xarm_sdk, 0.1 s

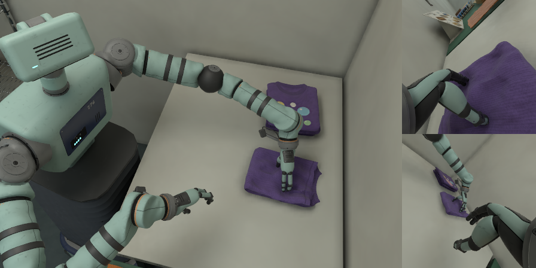R 497 -47 151, 21 27 -94, 58 74 35, 49, tips 13 9 105, 18 70 105, 3 70 105. L 675 232 20, 0 0 -100, -53 85 0, 81, tips 13 6 104, 18 -89 104, 3 -88 105. Base. Camera 695 -429 1018, -27 55 -79, 90 44 0
right.set_servo_cartesian([497.0, -46.8, 150.7, 159.8, -0.2, 142.0])
right.set_gripper_position(516)
right.move_thumb(12.9, 8.7, 104.9)
right.move_index(18.0, 70.2, 105.4)
right.move_middle(3.4, 70.2, 105.1)
left.set_servo_cartesian([675.3, 231.6, 19.9, 179.9, 0.0, -148.0])
left.set_gripper_position(850)
left.move_thumb(13.2, 5.9, 103.5)
left.move_index(17.7, -89.0, 104.2)
left.move_middle(3.4, -87.6, 105.4)
base.move(0.0, 0.0, 0.0)

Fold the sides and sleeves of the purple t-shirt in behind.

right.set_servo_cartesian([497.6, -46.5, 150.3, 159.8, -0.2, 142.0])
right.set_gripper_position(517)
right.move_thumb(13.2, 9.2, 104.9)
right.move_index(18.0, 69.6, 105.4)
right.move_middle(3.4, 70.6, 105.2)
left.set_servo_cartesian([675.1, 232.5, 16.7, 179.5, -0.1, -148.0])
left.set_gripper_position(831)
left.move_thumb(13.4, 4.0, 103.5)
left.move_index(17.9, -92.4, 101.8)
left.move_middle(2.6, -86.3, 105.4)
